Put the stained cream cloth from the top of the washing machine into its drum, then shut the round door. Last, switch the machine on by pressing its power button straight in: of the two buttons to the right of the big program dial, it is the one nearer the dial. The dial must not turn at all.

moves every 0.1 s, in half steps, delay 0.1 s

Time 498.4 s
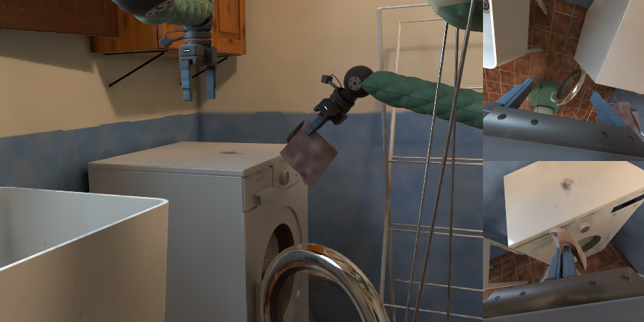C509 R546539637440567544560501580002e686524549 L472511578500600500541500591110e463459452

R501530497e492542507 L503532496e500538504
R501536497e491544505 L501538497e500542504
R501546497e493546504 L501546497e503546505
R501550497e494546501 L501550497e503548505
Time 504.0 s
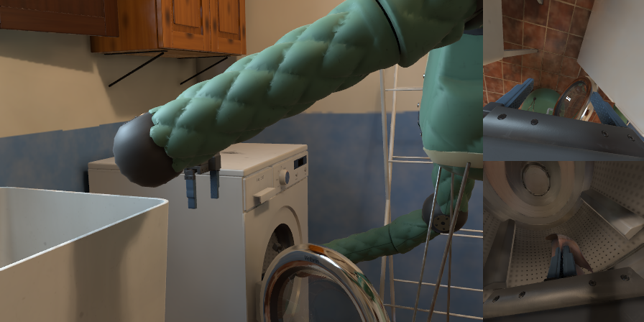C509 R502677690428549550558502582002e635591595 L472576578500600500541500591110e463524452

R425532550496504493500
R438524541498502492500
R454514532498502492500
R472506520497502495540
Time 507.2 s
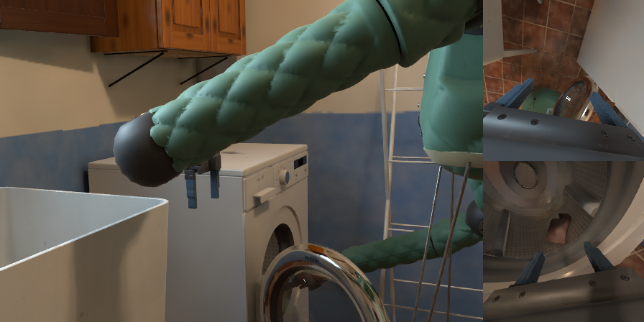C509 R536675682431550552560501580077e660592584 L472576578500600500541500591110e463524452

R603488462500506496500
R599480455498512492500
R595474444496516489500
R594470442495518487500
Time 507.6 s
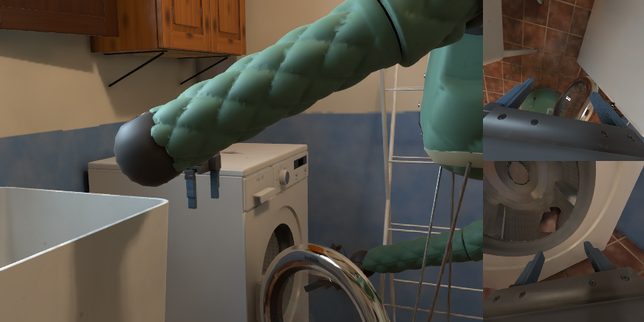C509 R556672673436553556565499576077e677591569 L472576578500600500541500591110e463524452

R598468446495518487500
R599472453496516489500
R595472462496516489500
R589478472497514490500
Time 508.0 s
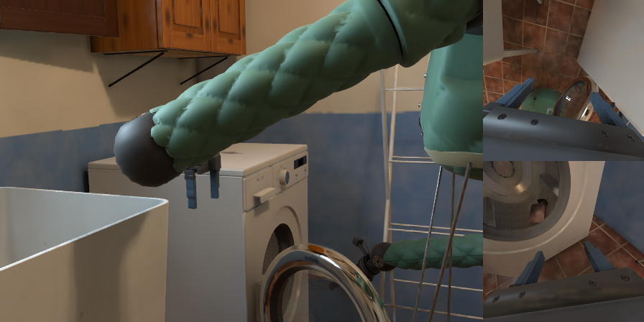C509 R577666663448561560573495568077e684590545 L472576578500600500541500591110e463524452

R580482484498510492500
R571486500500506496500e527488478
R560490510499504498500
R550494516
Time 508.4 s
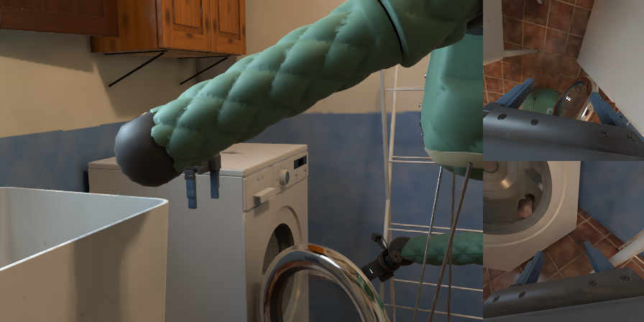C509 R592663661455564562577493563077e691587534 L472576578500600500541500591110e463524452

R539496517
R536498519
R541500521
R547502520
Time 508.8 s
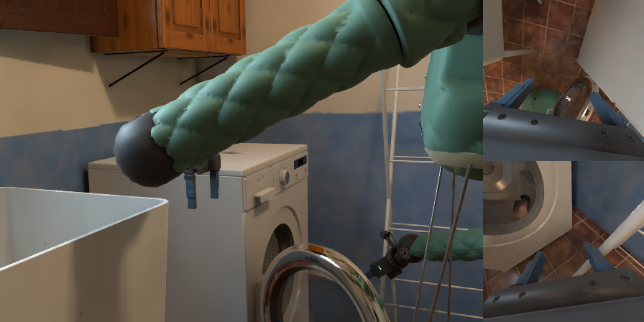C509 R599663664455564562577493563074e697584537 L472576577500600500541500591110e463524452

R550502521
R545500516 L501496497
R536498512
R511490496 L500496496
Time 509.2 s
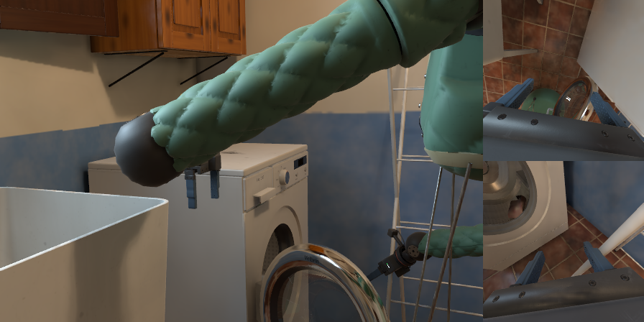C509 R607663669455564562577492564075e704581542 L472576578500600500541500591110e463524452

R483478482499502498496
R452458462500498496500
R428442451499492494478 L501498497
R419434444497486490500
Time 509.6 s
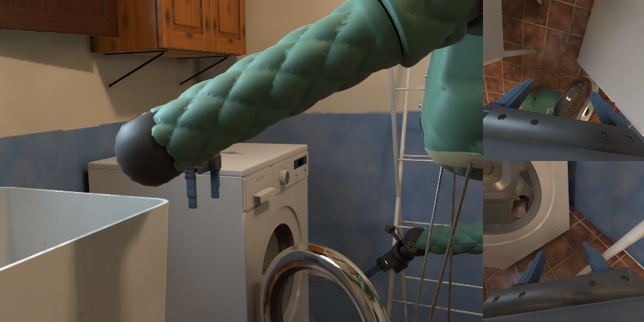C509 R602657664455565561576491565061e703581539 L472576578500600500541500591110e463524452

R423430442498482488486
R424426436499476485500
R429426436499474485488
R429424436499472485500
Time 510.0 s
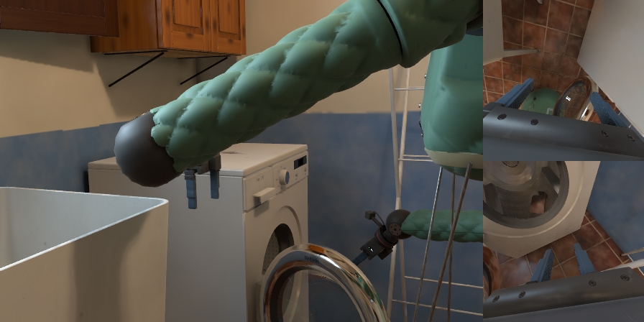C509 R585643652454570554565486575031e703581538 L472576578500600500541500591110e463524452

R427424433498472483490
R429428432498472483500
R426430431496472484491
R426432431496472484500
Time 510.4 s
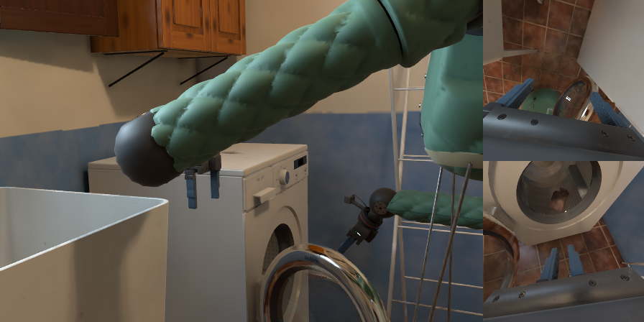C509 R571628638453577544547480586010e704581547 L472576578500600500541500591110e463524452

R428434430496472484491
R428436430496472484500
R427436428496474484500e438524561 L501496497
R424438427498474483500e423528560
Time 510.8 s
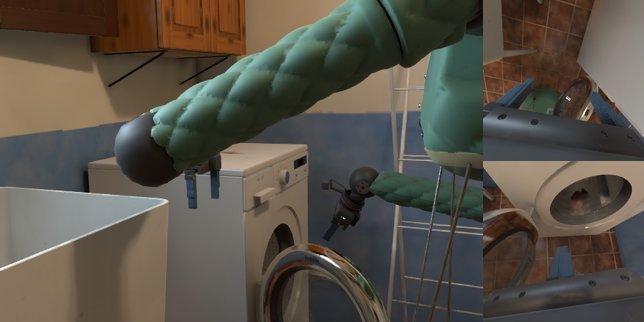C509 R555615624455583532527478594000e699583560 L472576578500600500541500591110e463524452

R426440426496474484500e416528559
R426444422496472484500e408528561 L501498497
R429450416495470482500e400528554
R436464407494468481500
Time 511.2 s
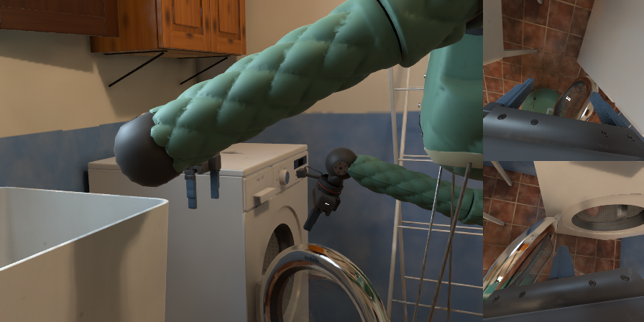C509 R540604609460589523506478597000e683588572 L472576578500600500541500591110e463524452

R442478397493468479500
R459504390491468480500
R473524387491468480500
R489546392489470481500e458512486
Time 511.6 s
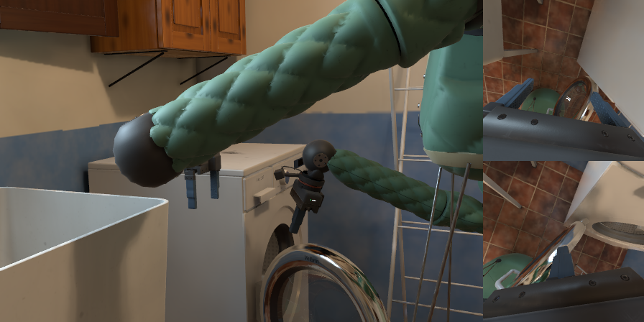C509 R529602588470595510481484597000e665592579 L472576578500600500541500591110e463524452

R501556406491474484500
R509552429493482488500
R510538451495490491500
R506520474
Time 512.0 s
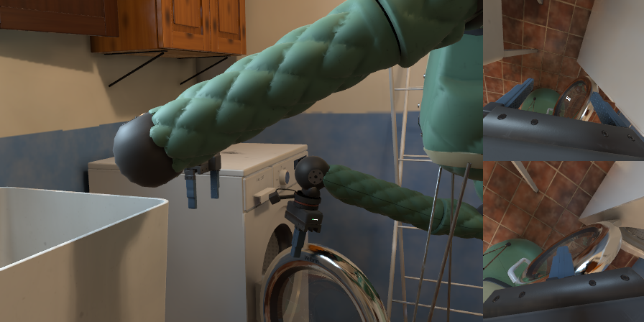C509 R529612570480598501464491593000e661594576 L472576578500600500541500591110e463524452

hold
R502498499500498500500
hold
hold
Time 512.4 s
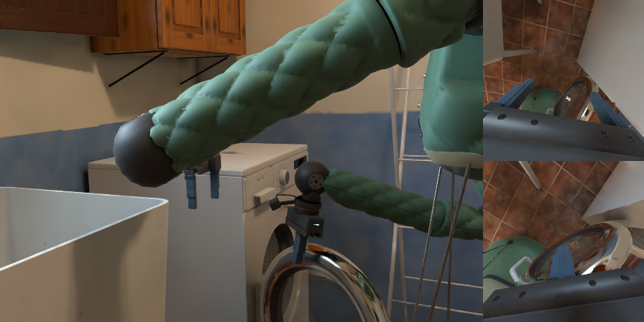C509 R530614568481598500462493592000e661594575 L472576578500600500541500591110e463524452

hold
hold
hold
R500496500
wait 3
R523498504499504498500
R544498510497508495500
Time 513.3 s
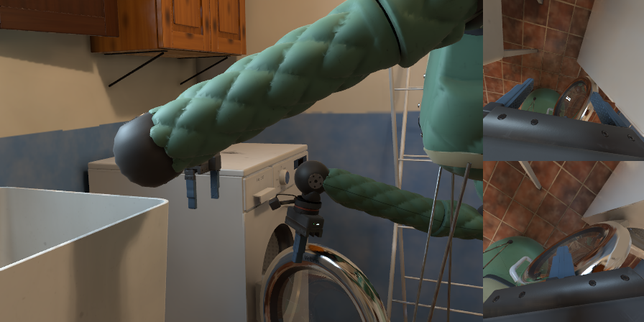C509 R530614569481598500462493592000e661594575 L472576578500600500541500591110e463524452

R563500516498512492500
R573500522497514490500
R589500529496518489500e562484489
R598500538496520489500e573480488
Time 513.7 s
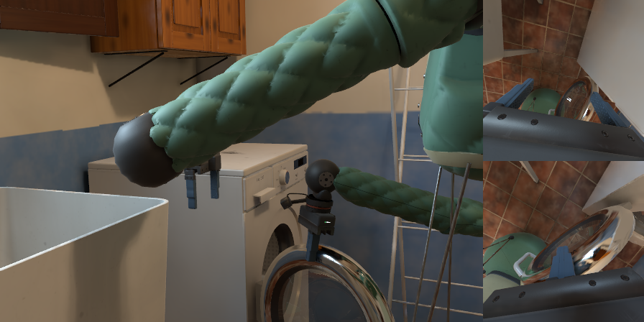C509 R541614572486599499469496595000e671592574 L472576578500600500541500591110e463524452

R601502548496520489500e575474491
R603504560497522490500e577468495
R594504567498522492500e572468499
R589506575498520492500e566468505
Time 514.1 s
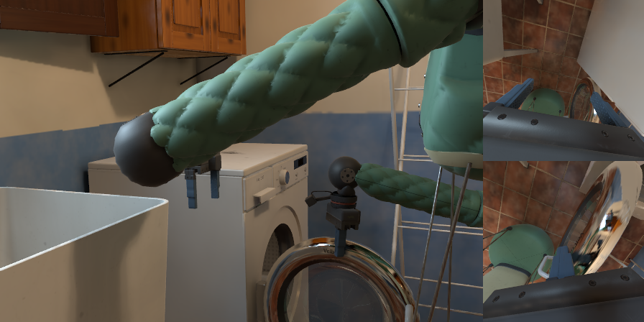C509 R561615582493600497483501599000e688586572 L472576578500600500541500591110e463524452

R580506584499518494500e557468508
R574506590500518496500e548470508
R564508597501518497500e536474512
R557508601501518497500e526480515
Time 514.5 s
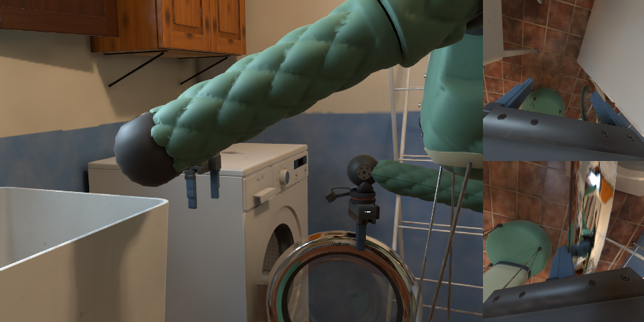C509 R578617599496600496497504600000e702579572 L472576578500600500541500591110e463524452

R547512604502518499500e517486518
R539512606503518501500e507490521
R531512611501516502500e496496527
R522512611502516504500
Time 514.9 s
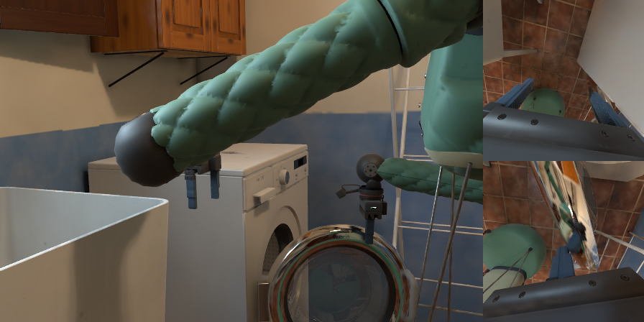C509 R589619621496600497510504599000e707575575 L472576578500600500541500591110e463524452

R513512611505516504500
R503512614505516504500
R492514616504516507500
R485514615504514507500e450516543
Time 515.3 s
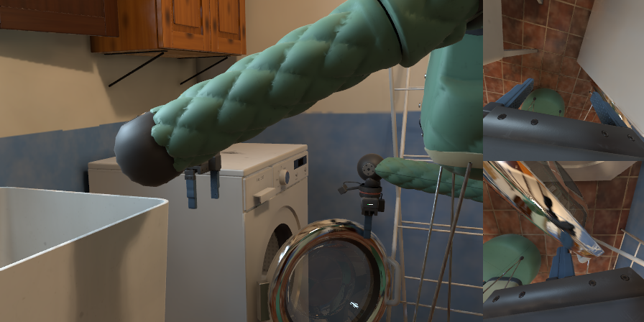C509 R592623644493600499521503598000e704575582 L472576578500600500541500591110e463524452

R477514613505514509500
R468514609507514508500
R461516608507514510500
R452516604507512510500
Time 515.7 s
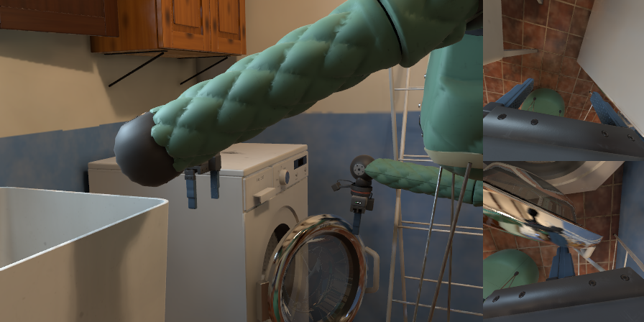C509 R587627668488599502531502595000e694578590 L472576578500600500541500591110e463524452

R444516601507512512500
R436516596507512512500
R436514583507512510500e415516537
R437512573507512510500e417514532
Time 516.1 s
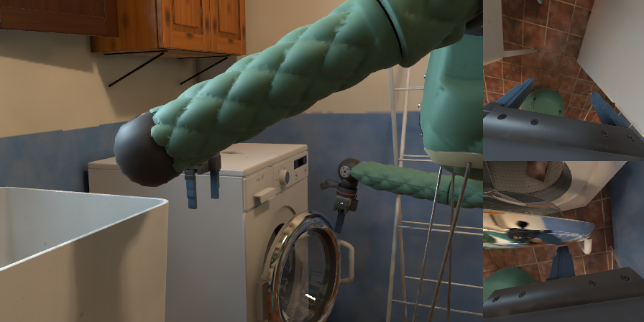C509 R576631690480598507540501592000e680580600 L472576578500600500541500591110e463524452

R444510556507508510500e428510526
R456508540507506508500
R465504528
R477500520502502504500
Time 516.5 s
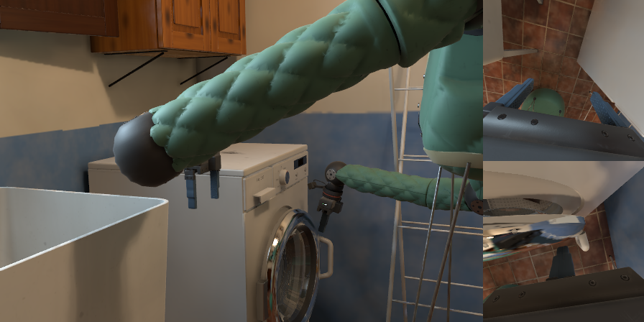C509 R565634703475596513545500589000e667582605 L472576578500600500541500591110e463524452

R483496514
R487496509
R488496507
R485496506
